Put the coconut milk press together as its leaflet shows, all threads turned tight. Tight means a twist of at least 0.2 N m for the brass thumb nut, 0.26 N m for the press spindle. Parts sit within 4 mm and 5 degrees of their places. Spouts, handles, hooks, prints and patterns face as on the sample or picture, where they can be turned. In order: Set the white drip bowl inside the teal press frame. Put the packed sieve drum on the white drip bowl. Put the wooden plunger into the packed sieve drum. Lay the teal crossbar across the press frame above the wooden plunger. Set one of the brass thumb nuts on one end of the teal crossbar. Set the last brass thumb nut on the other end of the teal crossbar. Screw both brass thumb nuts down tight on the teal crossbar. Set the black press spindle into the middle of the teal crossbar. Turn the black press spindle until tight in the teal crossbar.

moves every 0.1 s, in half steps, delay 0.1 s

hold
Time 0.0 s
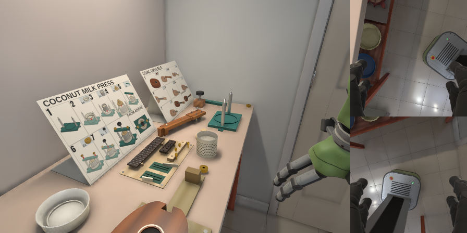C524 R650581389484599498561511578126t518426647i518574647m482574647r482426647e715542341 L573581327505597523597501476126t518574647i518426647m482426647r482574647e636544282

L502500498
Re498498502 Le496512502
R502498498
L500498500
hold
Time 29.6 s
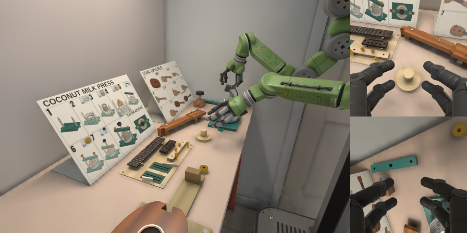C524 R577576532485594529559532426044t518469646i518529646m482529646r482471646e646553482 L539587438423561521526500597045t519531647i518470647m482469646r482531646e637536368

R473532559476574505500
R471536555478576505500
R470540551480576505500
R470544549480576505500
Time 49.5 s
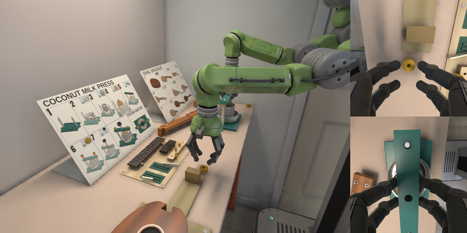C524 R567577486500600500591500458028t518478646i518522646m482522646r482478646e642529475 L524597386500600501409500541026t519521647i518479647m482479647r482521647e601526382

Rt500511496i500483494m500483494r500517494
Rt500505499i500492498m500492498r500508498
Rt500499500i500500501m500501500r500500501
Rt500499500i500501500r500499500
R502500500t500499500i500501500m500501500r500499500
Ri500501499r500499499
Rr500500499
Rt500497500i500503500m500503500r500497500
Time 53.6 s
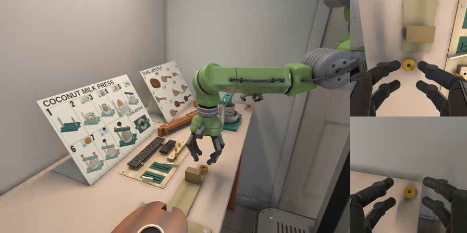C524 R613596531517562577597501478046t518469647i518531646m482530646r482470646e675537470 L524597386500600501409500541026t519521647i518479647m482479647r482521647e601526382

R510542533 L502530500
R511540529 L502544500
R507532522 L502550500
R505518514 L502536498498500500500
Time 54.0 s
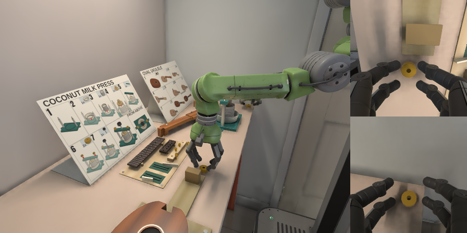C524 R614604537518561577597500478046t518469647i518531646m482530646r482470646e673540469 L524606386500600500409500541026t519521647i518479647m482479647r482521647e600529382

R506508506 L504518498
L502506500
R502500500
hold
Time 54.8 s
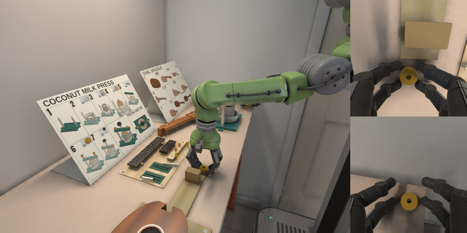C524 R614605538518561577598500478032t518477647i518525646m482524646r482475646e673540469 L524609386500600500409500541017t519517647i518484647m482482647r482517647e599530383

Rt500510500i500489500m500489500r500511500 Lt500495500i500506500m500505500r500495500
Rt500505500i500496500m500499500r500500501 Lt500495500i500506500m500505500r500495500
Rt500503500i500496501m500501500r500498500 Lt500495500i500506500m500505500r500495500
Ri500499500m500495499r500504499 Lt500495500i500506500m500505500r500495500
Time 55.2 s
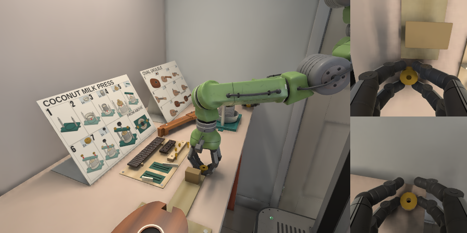C524 R614605538518561577598500478014t518486647i518516646m482521647r482479647e673540469 L524609386500600500409500541006t519511647i518489647m482488647r482512647e599530383

Rt500507498i500491497m500486496r500514496 Lt500499500i500501499m500505500r500494500
Rt500512494i500482491m500478491r500523491 Lt500496498i500506497m500504498r500495498
Rt500516492i500477489m500472487r500528487 Lt500490495i500516492m500514493r500486493
Rt500510495i500485493m500473488r500527488 Lt500484492i500524488m500522488r500478488
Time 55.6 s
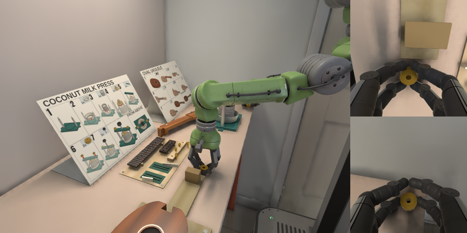C524 R614605538518561577598500478000t518494643i518505642m482518647r482481646e673540469 L524609386500600500409500541001t519509646i518492646m482490646r482509647e599530383

Rt500502499i500496499m500482494r500518494 Lt500488494i500519491m500518491r500482491
Rt500495502i500507503m500492498r500507498 Lm500514493
Rt500494502i500508503m500494499r500506499 L502496500
R502494500i500507502m500494498r500506498 L502492500
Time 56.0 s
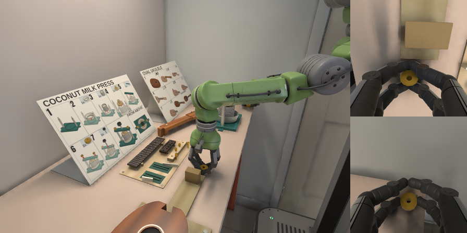C524 R614605538518561577598500478004t518490645i518510644m482519647r482480647e673540469 L524609386500600500409500541000t519506645i518495645m482494644r482506645e599530383

R502488500t500504498i500495497m500485494r500515494 L502486500
R502474498t500512494i500484492m500475489r500525489 L502472500
R502458498t500514493i500481490m500472487r500528487 L502458500
R502444500t500509495i500486493 L502444498
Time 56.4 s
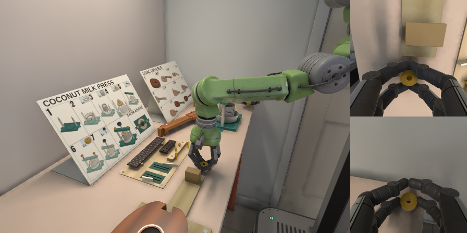C524 R614600538517561577598500478000t518494643i518505642m482518647r482481646e674539469 L524603386500600500409500541000t519506645i518495645m482494644r482506645e600528383

R504442500t500502499i500496499m500481493r500519493 L502440500
R502452500500502500500t500495502i500506503m500491497r500509498e504480498 L502450500
R502468500t500493502i500509503m500494498r500506498 L500468500t499488495i500518491m500516492r500482491
R502484500t500495502r500506498 L500484500t499486493i500521489m500518490r500480489
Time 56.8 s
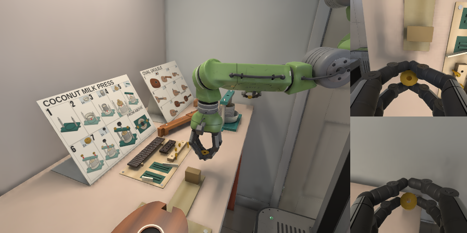C524 R615590538518561577597500477004t518490644i518510644m482519647r482480647e676535469 L524593386500600500409500541000t519506645i518495645m482494644r482506645e601525382

R500494500t500504499i500495498m500484495r500516495 L502494500t499485492i500523487m500521488r500478487
Rt500512494i500483492m500475489r500525489 Lt500485492
Rt500514493i500481490m500472487r500528487
Rt500509495i500487493 Lt499487493i500521488r500479488
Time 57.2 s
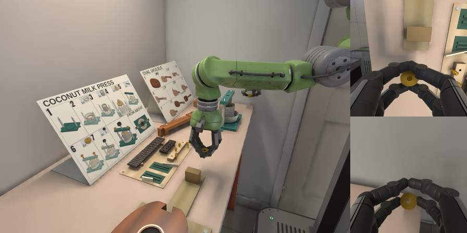C524 R614589538518561577597500477000t518494642i518505641m482518647r482481646e676535469 L524592386500600500409500541000t520503644i518497644m482497643r482505644e601525382

Rt500502500i500496499m500481493r500519493
R504500500t500495502i500506503m500491497r500509497 Lm500518490
Rt500493503i500509504m500494499r500506499
Rt500495502m500494498
Rt500504498i500495498m500484494r500516494
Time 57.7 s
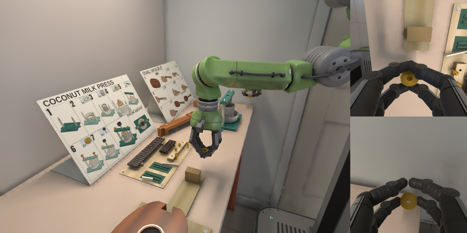C524 R615589538518561577597500477007t518489645i518511645m482519647r482480647e676535468 L524592386500600500409500541000t520503644i518498644m482497643r482505644e601525382

Rt500512494i500483492m500475489r500525489
R502500498t500514493i500481490m500472487r500528487
Rt500509496i500487493
R500496496500498500500t500501500i500497499m500482493r500518494 L504498502500496500500
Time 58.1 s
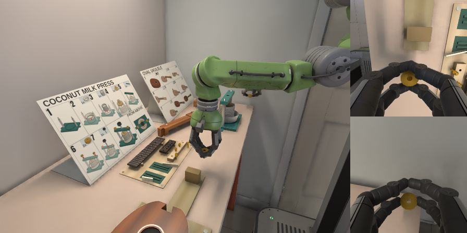C524 R615589538518561577597500477000t518494642i518505642m482518647r482481646e676535468 L524592386500600500409500541000t520503644i518498644m482497643r482505644e601525382

R494492490500494500500t500494503i500507503m500492498r500508498 L506494510500488500500
R485484477500486500500t500493502i500509503m500494498r500506498 L511490523500472500500
R476476463500478500500 L516486535500454500500
R466468450500472500500t500504498i500495498m500484494r500516494 L522482547502440500500
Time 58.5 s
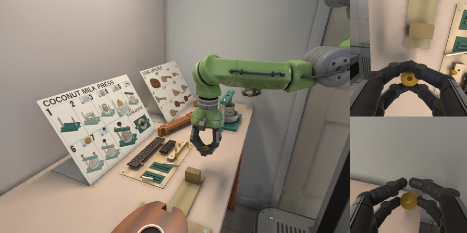C524 R612587534512561578599500485007t518488645i518512644m482519647r482480647e679534469 L525591389500600500404501527000t520503644i518498644m482497643r482505644e603525383

R461462442500468502500t500513494i500483492m500475489r500525489e526498511 L527480555502430500500e518502511
R457460440498464500500t500514494i500480491m500472487r500528488e525506513 L527478559500426500500e518498511
R455460438498462500500t500509496i500487493e519514515 L527478559500424500500e508496506
R455460438500464500500t500502499i500496498m500481492r500519493 L527478559500422498500
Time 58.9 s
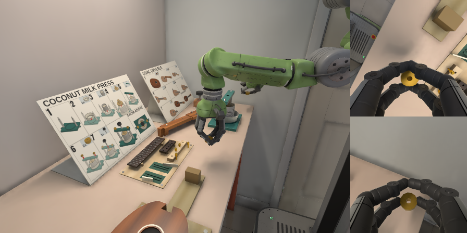C524 R602579521492561579600500510000t518494642i518505642m482518646r482481646e684535472 L531587401500600500403500474000t520503644i518498644m482497643r482505644e607525386

R455458438500464500500t500495503i500506503m500491498r500508498 L527478559502422498500
R455458438500464500500t500493503i500509504m500494499r500506499 L527478559502422500500
R455460438500464500500i500508503m500494498 L527480559500424500500
R459460442500464500500t500504498i500495498m500484494r500516495 L527480559500424498500
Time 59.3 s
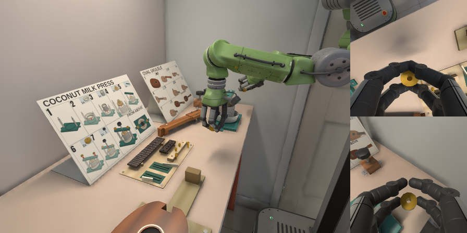C524 R591570508472561574593500536007t518489645i518511645m482519647r482480647e685533475 L536582415500600500434500425000t520503644i518498644m482497643r482505644e609527388

R462464448498468502500t500512494i500483492m500475489r500525489 L527478559502422500500
R470472459498476500500t500514493i500481490m500472487r500528487 L527478559502422500500
R479480473500484500500t500509496i500487493 L527478559502422500500
R491490484500490500500t500502499i500497498m500481492r500519492 L527478559500422498500
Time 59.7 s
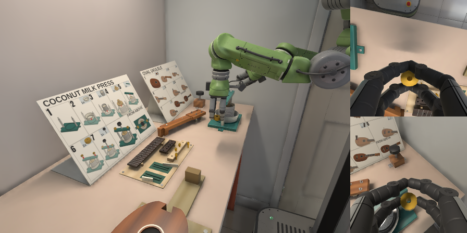C524 R583563497457562566584500555000t518494642i518505642m482518647r482481647e684533476 L542578428500600500486500401000t520503644i518498644m482497643r482505644e608529391

R498496494t500495502i500507502m500491497r500508497 L527478559500422498500
Rt500493502i500509503m500494498r500506498 L527478559502424500500
R502498500t500494502 L527478559502424500500
Rt500503499i500495499m500484495r500516495 L527478559500422500500
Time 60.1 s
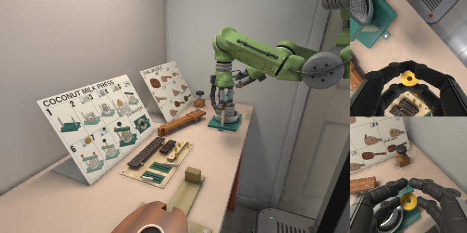C524 R582563496455562565582500557007t518489644i518512644m482519647r482480647e684532477 L548573441500600500543501410000t520503644i518498644m482497643r482505644e607530396

Rt500512495i500483492m500475489r500525489 L527478559500422500500
Rt500514494i500480491m500472487r500528488 L525478555502426500500e493490526
Ri500487493 L524480549502434498500e495484524
Rt500502499i500497499m500481493r500519493 L520484539502448498500
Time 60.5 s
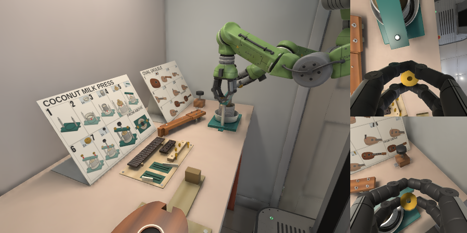C524 R582562496455562565582500557000t518494643i518505642m482518647r482481646e684532477 L553569454500600500585500447000t520503644i518498644m482497643r482505644e605529402

Rt500495502i500507503m500491497r500509497e500530500 L515490525500466500500
Rt500493502i500509503m500494498r500506498e500528498 L507494512500480500500
Rt500495502i500508503
Rt500504498i500495498m500484494r500516494
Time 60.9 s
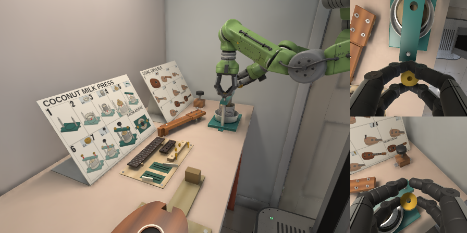C524 R582563496455562565582500557007t518489644i518512644m482519647r482480647e684534477 L555567459500600500595500468000t520503644i518498644m482497643r482505644e604529405

Rt500512494i500483492m500475489r500525489
Rt500514493i500480490m500472487r500528487
Rt500509496i500487493r500527488
Rt500502500i500497499m500481493r500519493
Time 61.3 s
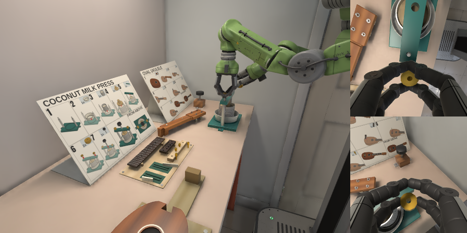C524 R582563496455562565582500557000t518494642i518505642m482518646r482481646e684534477 L555567459500600500595500468000t520503644i518498644m482497643r482505644e604529405

R500498498t500495503i500506503m500491498r500509498 L500498496
Rt500493503i500509504m500494499r500506499
hold
Rt500504498i500495497m500484494r500516494 L502500498
Rt500512494i500483491m500475488r500525489
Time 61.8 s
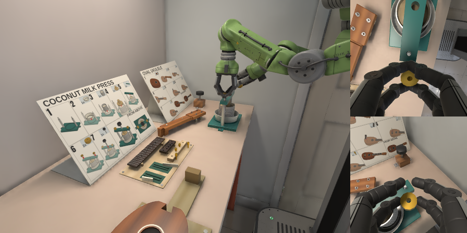C524 R582563496455562565582500557007t518489645i518512645m482519647r482480647e683534476 L555567459500600500595500468000t520503644i518498644m482497643r482505644e604529404

Rt500514493i500481490m500472486r500528487
Rt500509496i500487494m500472488
Rt500501500i500498500m500482494r500518494
Rt500494503i500508504m500493498r500508498
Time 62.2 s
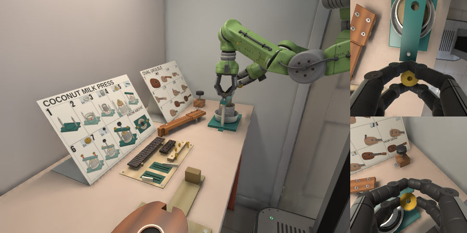C524 R582563496455562565582500557000t518494643i518506642m482518647r482481647e683534476 L555568459500600500595500468000t520503644i518498644m482497643r482505644e604529404

Rt500493502i500509503m500494498r500506498
L502498502
Rt500505498i500494497m500483494r500517494 L506502510
Rt500513494i500482492m500474489r500526489 L509506520
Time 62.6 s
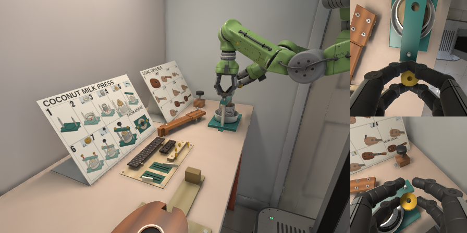C524 R582563496455562565582500557007t518489644i518512644m482519647r482480647e683534476 L556568460500600500595500468000t520503644i518498644m482497643r482505644e604529405

Rt500514494i500481491m500472487r500528487 L511510529500500502500
Rt500509496i500487494 L511514531
Rt500501499i500498499m500482493r500518493 L507516520
Rt500494502i500508503m500492498r500508498 L504514506
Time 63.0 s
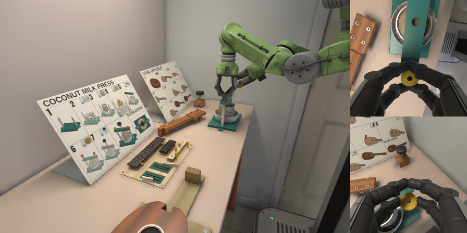C524 R582563496455562565582500557000t518494643i518505642m482518647r482481646e683534476 L557571466500600500595500468000t520503644i518498644m482497643r482505644e604531408

R502498496t500493502i500509503m500494498r500506498 L502510500
Rt500495502r500506498
Rt500505498i500494497m500483493r500517494 L502500498
Rt500513495i500482492m500474489r500526489 Lm500519489
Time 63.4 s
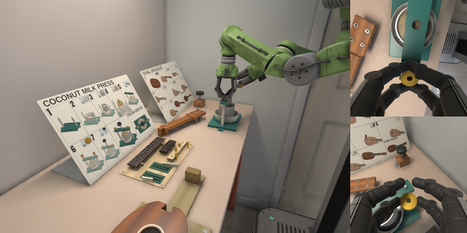C524 R582562496455562565582500557007t518489644i518512644m482519647r482480647e683534476 L557572466500600500595500468000t520503644i518498644m482497644r482505644e604532408

Rt500514494i500481491m500472487r500528487
Rt500509496i500487494
Rt500501499i500498499m500482493r500518493
R500498500t500494502i500507503m500493498r500508498
R494500506t500493503i500509504m500494499r500506499
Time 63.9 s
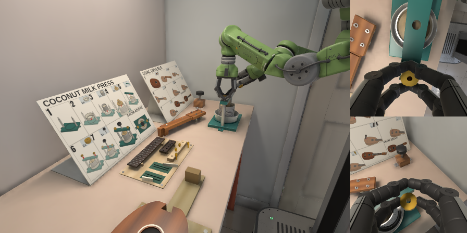C524 R582563496455562565582500557000t518493643i518506642m482518647r482481646e683534476 L557572466500600500595500468000t520503644i518498644m482497644r482505644e604532408

R485504513t500495502m500494498
R475506525t500505498i500494498m500483494r500517494
R469508531t500513494i500482491m500474488r500526488
R473514527500500502500t500513494i500480490m500472487r500528487
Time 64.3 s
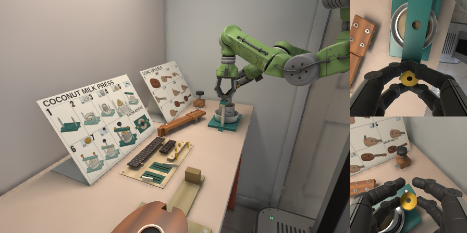C524 R577564500455562565582500557002t518492643i518509644m482518647r482480647e680536474 L557572466500600500595500468000t520503644i518498644m482497644r482505644e604532408

R481516519i500487493
R492516510t500501499i500497499m500482493r500518493
R498512500t500494502i500508503m500492498r500508498
R502508498t500493502i500509503m500494498r500506498
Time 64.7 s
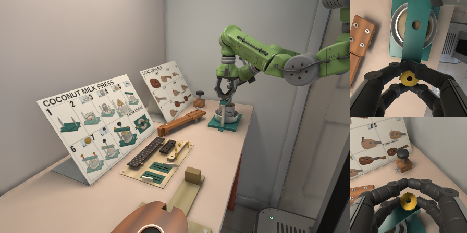C524 R573567504455562565582500557000t518493643i518506642m482518647r482481646e678537473 L557572466500600500595500468000t520503644i518498644m482497643r482505644e604532408

R502506498t500495502
Rt500505499i500494498m500483494r500516494 Lr500479488
Rt500513495i500482492m500474489r500526489
Rt500514494i500481491m500472488r500528488
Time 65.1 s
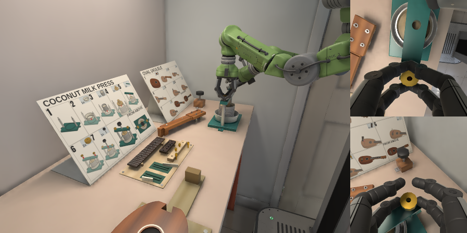C524 R573568504455561565582501557002t518491644i518509643m482519647r482481646e678537473 L557572466500600500595500468000t520503644i518498645m482497644r482505644e604532408

Rt500509495m500472487
R502498498t500501499i500497499m500482493r500518494
Rt500494502i500507503m500492498r500507498
Rt500493502i500509503m500494498r500506498
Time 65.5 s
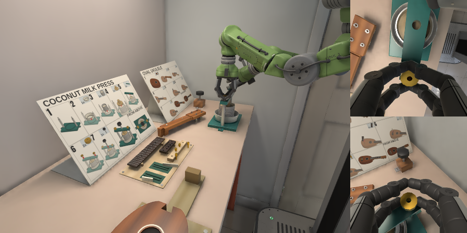C524 R573568504455561565582500557000t518493643i518506642m482519647r482481647e678537473 L557572466500600500595500468000t520503644i518498645m482497644r482505644e604532408

Rt500495502r500506498
hold
Rt500496501i500505501m500497499r500503499
Rt500488502i500511502m500505500r500496500
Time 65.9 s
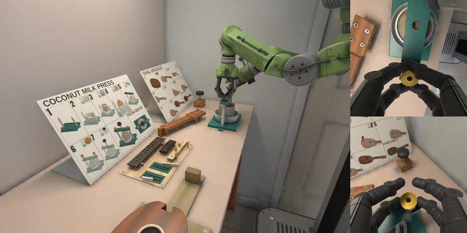C524 R573568504455561565582500557011t518487645i518514645m482519647r482480647e678537473 L557572466500600500595500468000t520503644i518498645m482497644r482505644e604532408

Rt500483501i500516502m500510500r500490500
Rt500486501i500514501m500511500r500490500
Rt500493500i500508500
Rm500503500
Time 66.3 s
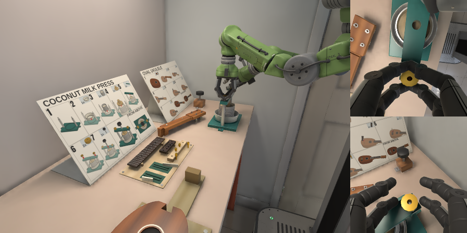C524 R573568504455562565582500557043t518470647i518529647m482529647r482471647e678537473 L557572466500600500595500468000t520503644i518498645m482497644r482505644e604532408

hold
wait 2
R504496498
R508490496
R514480497498498496500
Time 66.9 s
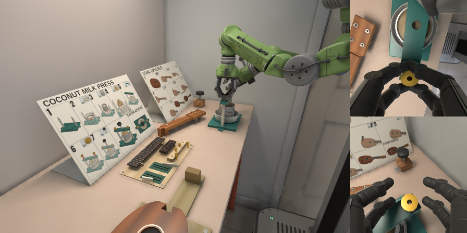C524 R574567504455561565582500557046t518469647i518531646m482531647r482469647e678537473 L557572466500600500595500468000t520503644i518498645m482497643r482505644e604532408

R516472497496496494500t500503500i500497500m500497500r500503500
R514470499493494488500t500505500i500492500m500495500r500505500
R510476500489492481500t500505500i500495500m500495500r500505500
R504486500485490477500t500505500i500495500m500495500r500505500
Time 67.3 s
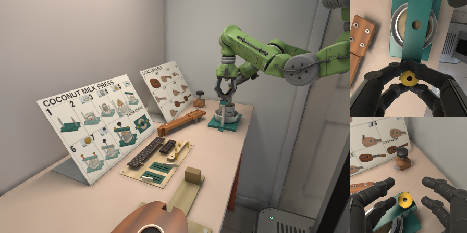C524 R577562504457567560580497560038t518473647i518526646m482527647r482472647e678534472 L557572466500600500595500468000t520503644i518498645m482497644r482505644e604532408

R500494498483488475500t500505500i500496500m500495500r500505500
R496494498483488473500t500502499m500497499r500503499
R496496500481488473500t500508498i500488497m500488497r500512497
R496496500481486475500t500502499i500498499m500497499r500503499
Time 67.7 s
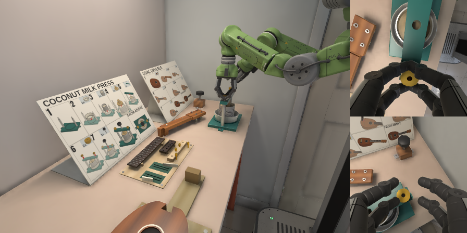C524 R576561503467581548573490568028t518478646i518522646m482522646r482478646e670531471 L557572466500600500595500468000t520503644i518498645m482497644r482505644e604532408

R496494500481484477500t500507498i500491497m500490497r500510497
R498494500479484477500t500497502i500504502m500504502r500496502
R498496500479484477500t500497502
R496496500479484479500m500506502e451484512
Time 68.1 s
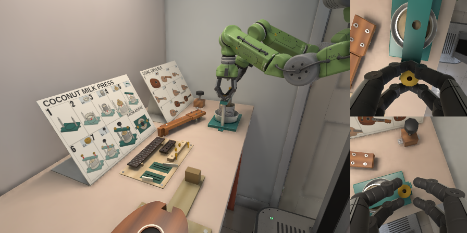C524 R576561503478593531563489577020t518481646i518517646m482517645r482483645e661526472 L557572466500600500595500468000t520503644i518498645m482497644r482505644e604532408

R496496498479484479500e449492514
R498496498479484479500
R498496500479484481500i500501500e453482518
R496496500481484485500
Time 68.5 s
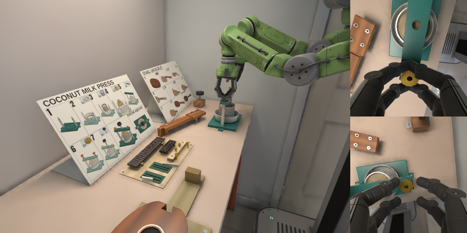C524 R575561502490599513551493586025t518479647i518520647m482521647r482479647e651523476 L557572466500600500595500468000t520503644i518498645m482497643r482505644e604532408

R498498500483486487500
R500498498486492489500
R500498498490494494500
hold
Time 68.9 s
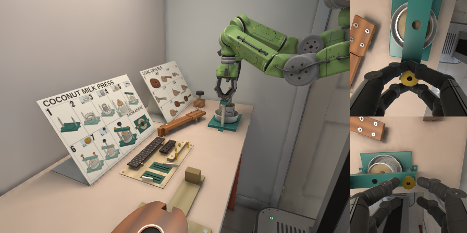C524 R574560502499600501543500590026t518479647i518521647m482521647r482479647e645519478 L557572466500600500595500468000t520503644i518498645m482497643r482505644e604532408

hold
R502498498
hold
R502502498
R502516500
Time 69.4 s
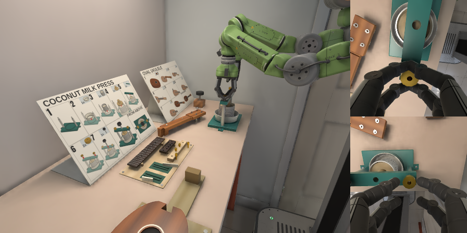C524 R574560502499600500542501591026t518479647i518521647m482521647r482479647e645519478 L557572466500600500595500468000t520503644i518498645m482497644r482505644e604532408

R502532500502500498500
R502544500
R502548498
R502536498e502530500 Le500498500
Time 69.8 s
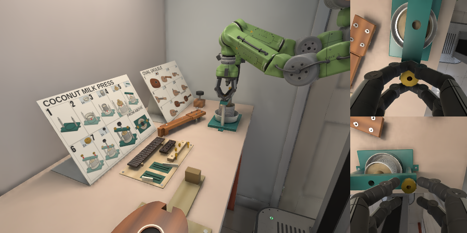C524 R575568502501600500542499591026t518479647i518521647m482521647r482479647e646523478 L557572466500600500595500468000t520503644i518498645m482497643r482505644e604532408

R502520498
hold
hold
hold
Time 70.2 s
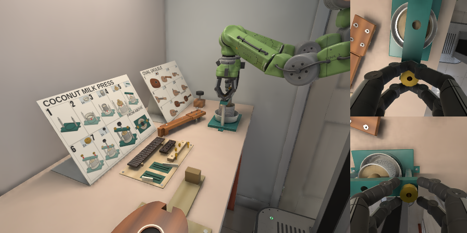C524 R575572502500600500542500591026t518479647i518521647m482521647r482479647e646526478 L557572466500600500595500468000t520503644i518498645m482497643r482505644e604531408

Rt500506500i500494500m500495500r500506500
hold
Rt500506500i500494500m500495500r500506500
Rt500506500i500494500m500495500r500506500
Rt500506500i500494500m500495500r500506500
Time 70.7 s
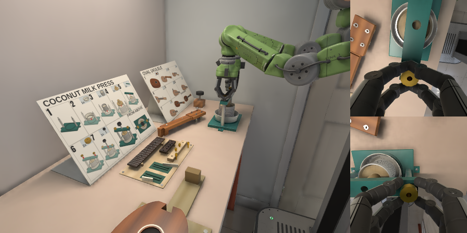C524 R575572502500600500542499591013t518486647i518515647m482516647r482485647e646526478 L557572466500600500595500468000t520503644i518498645m482497643r482505644e604531408

Rt500506500i500494500m500495500r500506500
Rt500506500i500494500m500495500r500503500
Rt500505499i500494499m500495500r500501499
Rt500502499i500497499m500498499r500505498
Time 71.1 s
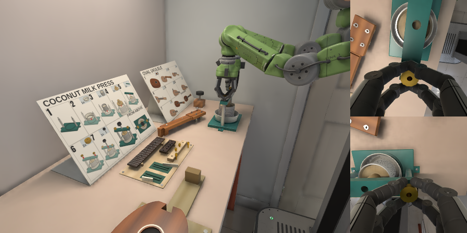C524 R575572502500600500542500591001t518493647i518509648m482511647r482489648e646526478 L557572466500600500595500468000t520503644i518498645m482497643r482505644e604531408

Rt500509495i500487493m500486493r500517492
Rt500517490i500476486m500476486r500528485
Rt500522487i500470481m500470482r500532481
Rr500528483
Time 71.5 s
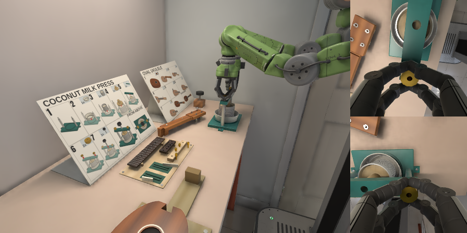C524 R575572502500600500542499591000t519495646i518506646m482507645r482496645e646526478 L557572466500600500595500468000t520503644i518498645m482497643r482505644e604531408

Rr500524484
hold
hold
R500496500500524500500 L502500498500522500500t498485491i500525484m500523486r500474485
R500498500500550500500 L502498496500550500500t498484491i500526483m500524485r500473484
